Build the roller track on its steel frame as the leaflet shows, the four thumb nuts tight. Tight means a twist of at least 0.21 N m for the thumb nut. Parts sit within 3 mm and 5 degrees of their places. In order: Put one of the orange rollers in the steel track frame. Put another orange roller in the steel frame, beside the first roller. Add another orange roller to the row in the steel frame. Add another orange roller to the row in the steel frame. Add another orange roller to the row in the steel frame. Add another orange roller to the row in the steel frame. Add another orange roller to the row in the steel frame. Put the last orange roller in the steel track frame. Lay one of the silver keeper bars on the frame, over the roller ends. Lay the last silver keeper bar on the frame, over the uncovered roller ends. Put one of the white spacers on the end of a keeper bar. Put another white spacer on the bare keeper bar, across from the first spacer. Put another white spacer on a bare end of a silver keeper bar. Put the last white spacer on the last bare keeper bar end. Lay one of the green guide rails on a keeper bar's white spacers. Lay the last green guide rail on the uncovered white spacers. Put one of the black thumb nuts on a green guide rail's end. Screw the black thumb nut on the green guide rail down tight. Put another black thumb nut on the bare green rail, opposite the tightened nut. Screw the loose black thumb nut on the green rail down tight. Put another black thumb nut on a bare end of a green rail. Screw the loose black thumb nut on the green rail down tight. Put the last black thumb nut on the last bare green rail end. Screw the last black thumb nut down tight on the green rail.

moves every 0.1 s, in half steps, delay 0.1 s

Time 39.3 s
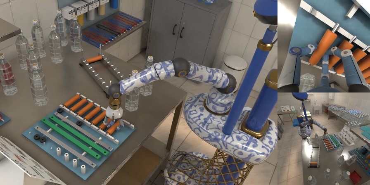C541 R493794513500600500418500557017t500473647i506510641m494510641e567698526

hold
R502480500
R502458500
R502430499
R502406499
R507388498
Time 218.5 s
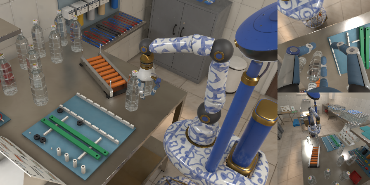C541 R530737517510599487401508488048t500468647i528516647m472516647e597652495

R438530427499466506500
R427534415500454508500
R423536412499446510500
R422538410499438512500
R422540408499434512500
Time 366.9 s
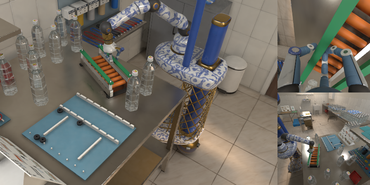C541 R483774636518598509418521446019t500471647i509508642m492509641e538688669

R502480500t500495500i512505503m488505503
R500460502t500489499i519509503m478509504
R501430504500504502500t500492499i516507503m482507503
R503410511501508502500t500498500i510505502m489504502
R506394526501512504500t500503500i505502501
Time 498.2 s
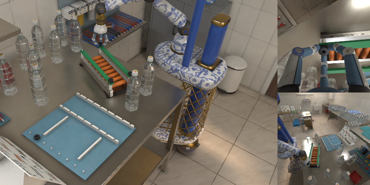C541 R459768675500600500478500402024t500481645i518509645m484511646e536685696

R501498502498610501500
R500496500500610500500m516487490
R500496500500608500500t500512495i483492491m515487491
R500498500500608500500t500511495i484493492m514487492
R502496500500610500500m514488492
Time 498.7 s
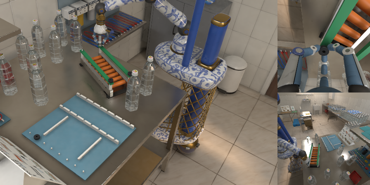C541 R459768675500600500406500467023t500481646i518509645m484511646e537683691

R502498500498610500500t500511495i485494493m513489492
R500498500498610501500t500510496i486494494m513489493
R500496500500610500500i487495494m512490493
R500496500500610500500t500509496
R500498500500608500500i488495495m511490494
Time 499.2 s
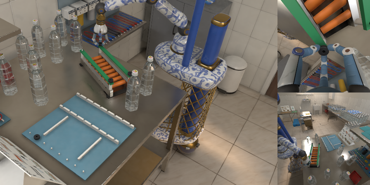C541 R459768675500600500416500555023t500480646i518509646m484511646e537683686

R502498500500610500500t500508496i489496495m510491494
R500498500500610500500t500508497i490496496m510491495
R500496500500610502500m509492495
R500496500498610501500
R500498500498608500500i491496496
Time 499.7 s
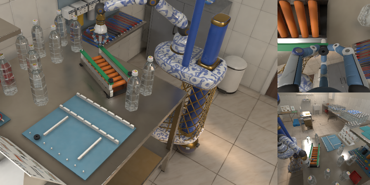C541 R459768675500600500513500599024t500480646i518510646m483510646e538683679

R500498498500602500500t500507497i492497496m509492495
R500498498500564500500t500506498i493497497m508493496
R500498500500522500500t500505498m507493496
Ri493497497
Ri494498497m506494496
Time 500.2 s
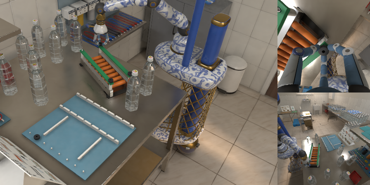C541 R459768675500600500566500575024t500480646i518510646m483510646e538684677

R500498500500500500500t500503498i496498498m505495497
R500496500500506500500t500501499i499499499m502498499
R500496500500510500500t500499500i501500500m499500500
R500496500500512500500t500499500i501501500m499500500
R500498500500506500500t500498500i501501500m498500500
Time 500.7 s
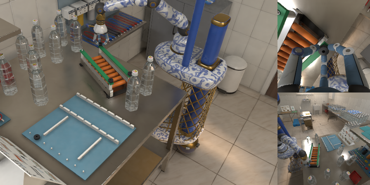C541 R459767675500600500570500571027t500479646i519511646m481512647e538684676

R500500500500464500500t500497500i502501500m498500500
R502502500500416500500t500495500i504503500m495502499
R501500502502392500500
R500500502502390500500t500497500m497502500
R500500500500390500500
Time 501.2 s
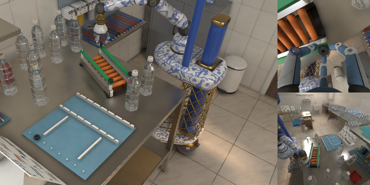C541 R459767675500600501508499600037t500473646i523514646m477514646e538683680

R500500500500390500500
R501498502500390500500
R500498502500390500500
R500500500500390500500
R500500500500388500500
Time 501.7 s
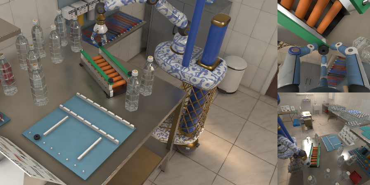C541 R459767675500600500418500557039t500473646i523514646m476514647e537683686

R502498500502390500500
R502500500502388500500
R500500500500390500500
R500500500500390500500
R500500500500392500500
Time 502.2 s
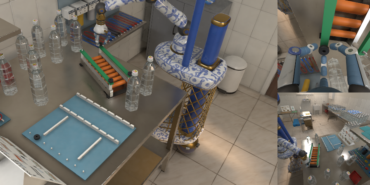C541 R459767675499600500408499460039t500473646i523514646m476514647e537683692

R502500500502390500500
R500500502502388500500
R500500500500388498500
R500500500500390498500
R500500500500390500500
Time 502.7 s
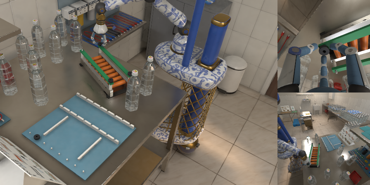C541 R459767675500600500487500401039t500473646i523514646m476514647e535685698

R502500500500390500500
R502500500500396500500
R500500500500434500500
hold
hold
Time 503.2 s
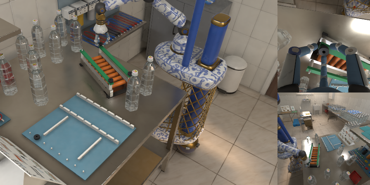C541 R459767675501600500554499416039t500473646i523514646m476514647e534687701

hold
R500498500500494500500t500504500i497498500m504497500
R500496500500488500500
R500500500500488500500t500504500i497498500m504497500
R500502500500496502500t500504500i497498500m504498500
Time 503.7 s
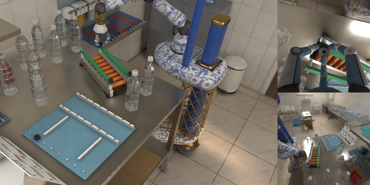C541 R459767675501600500560499420031t500477646i521512646m479512647e534687702

R500502500500538500500t500501500m503499499
R501500502500584500500t500507497i490494495m511494494
R500500500500606500500t500514493i481489489m520488488
R500498500500610500500t500514493i481490489m520487488
R500498502500610500500t500515493i479490488m521486487
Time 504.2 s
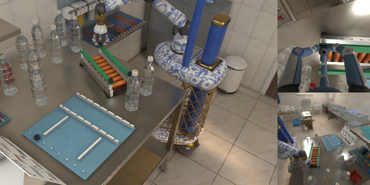C541 R459768675500600500493500400022t500481645i518508645m484511645e535685698

R500496502500610500500t500516492i477491487m521485486
R500496502500610500500
R500496500500612500500t500515492
R500496502500610502500i477492487m520485487
R500496502500612502500
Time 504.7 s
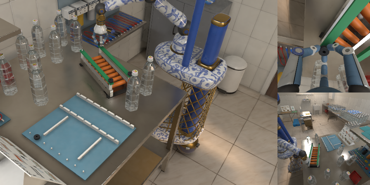C541 R460768675500600500416500445022t500481645i518507645m485511645e536684693

R500496502498610500500
R500496502498610500500t500515493i477493488m519485487
R500496502500612500500
R500496502500612500500
R500496502500610500500
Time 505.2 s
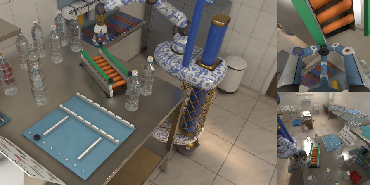C541 R459768675500600500415500552022t500481645i517507645m484510645e537683686

R500496502500612502500t500515493i478495489m518486488
R500496502500612502500
R501496502500612500500
R501496502500610500500t500514493i480495490m518487489
R501496502500610500500i480496490
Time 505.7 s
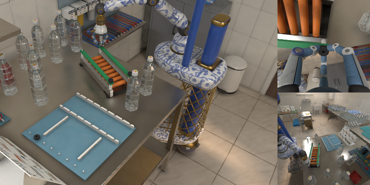C541 R459768675500600500491500600022t500480645i517508645m483510645e538683681

R501496502498610500500i481496490
R502496500498604500500t500513493m518488489
R502496500500566500500
hold
Rt500511495i484497493m516489491
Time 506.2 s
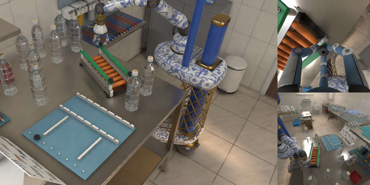C541 R459768675501600500566500576022t500480645i516509645m483510645e538684677

Rt500509496i487498494m513491492
R502494500500502500500t500507497i490498496m510493495
R502494500500506500500t500503499i496499499m504497499
R500494500500510500500t500500499i500500499m500500499
R500496500500512500500t500499500i501501500m499500500
R500498500500506500500t500498499i501501499m499500499
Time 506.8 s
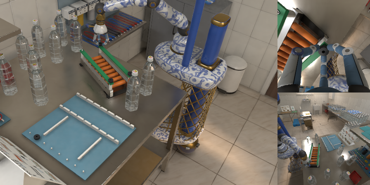C541 R459768675501600500569500572026t500479645i518509645m481511646e538684676

R502500500502462500500t500498500i501501500m499500500
R502500500502414500500t500497500i502502500m498501500
R500500500500392500500t500499500
R500500502500388500500t500499500i502502500m498502500
R500500500500386500500t500498501i503502501m498501500
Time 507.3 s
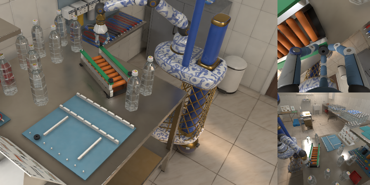C541 R459768675500600500527499596031t500476645i520511645m479512646e538684679

R500500500500386500500t500497501i503502501m498501500
R500498500500386500500t500497501
R500498502500386500500
R502500500500386500500
R500500500500386500500m499501500
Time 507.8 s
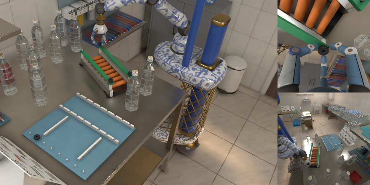C541 R459767675500600500430500571037t500473646i523513646m477513646e537683685

R500500500502388500500
R500500502502386500500
R502500500500386500500
R502500500500388500500
R500500500500388500500
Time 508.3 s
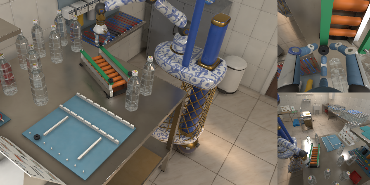C541 R459768675500600500403500474038t500473646i523513646m476514646e537683691

R500500500500388500500
R500500500500386500500
R500500500502386500500
R500498500502386500500
R502498500500388500500
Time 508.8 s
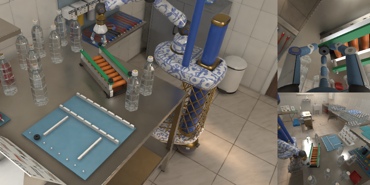C541 R459768675500600500475500403038t500473646i523513646m476514646e536685697

R501500502500388500500
R500502500502394500500
R500500500502434500500
R500498500500476500500
hold
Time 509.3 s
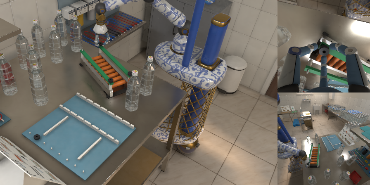C541 R459768675500600500562500421038t500473646i523513646m476514646e534687702

hold
R500500500500496500500t500502500i499499500m501499500
R502498500500490500500t500504500i497498500m503498500
R502500500500486500500
R500502500500494500500t500504500i497498500m503498500
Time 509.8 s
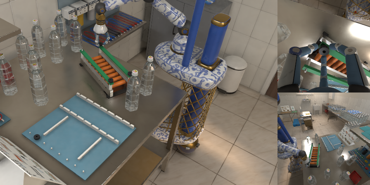C541 R459767675500600500566500425034t500476646i521512646m478513646e534687702

R500502500500540500500t500504500i497498500m503498500
R500500500500586500500m503498500
R500498500500610500500t500501499i497499499m503498499
R500500500500614500500t500507497i489495495m510494495
R500500500498612500500t500513494i483491491m517490491
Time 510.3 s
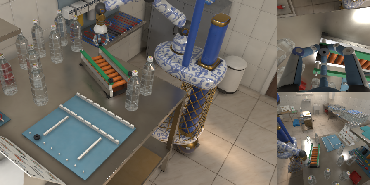C541 R459768675500600500522500402027t500479646i519510646m481511646e535686699

R500498500498612500500t500514493i480491489m517490490
R498498500500614500500
R498498500500614500500t500512494m515490491
R498496500500612502500i480494490
R498496500500612502500t500513494m515489491
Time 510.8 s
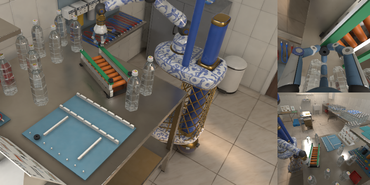C541 R460768675500600500420500440022t500481645i519507645m484511645e537684692

R498496500498614500500i479494490
R498496501498612500500
R498496501500614500500
R498496501500612500500i480495490
R498496501500614502500
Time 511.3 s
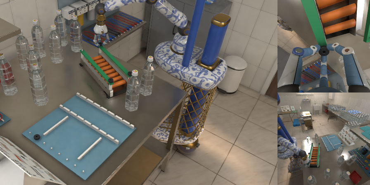C541 R460768675501600500408500540022t500481645i518507645m483510645e537683686

R498496501500614502500
R498496501500612500500t500513494i482495491m515491492
R497496503500612500500
R499496504500612500500
R500496502500612500500
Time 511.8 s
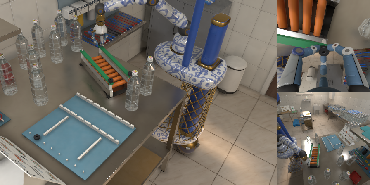C541 R459768675501600500479500598022t500481645i517508645m482509645e538684681

R500496502500612500500t500512495i483496492m515491492
R500496502500606500500
R501496502500566500500t500511495m514491492
R501496502i484495492
Rt500510495i485495493m513492493
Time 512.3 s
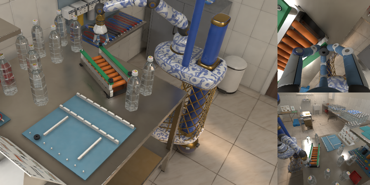C541 R459768675501600500564500577023t500481645i517509645m482509645e538685676

Ri486496493
R501496502500502500500t500507497i489497495m510494495
R501494502500506500500t500503499i496499499m504498499
R502494500500510500500t500499500i501500500m500501500
R502496500500512500500i501501500m499501500
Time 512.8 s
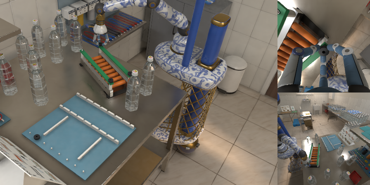C541 R459768675501600500569500573025t500480646i518509646m481510646e538684676

R502498500500504500500t500499499i501501499m499501499
R502500500502460500500t500498499i502502499m498501499
R502500500501412502500t500497500i503502500m497502500
R500500502500386500500t500497500m498501500
R500500502500382500500t500497500i502502500
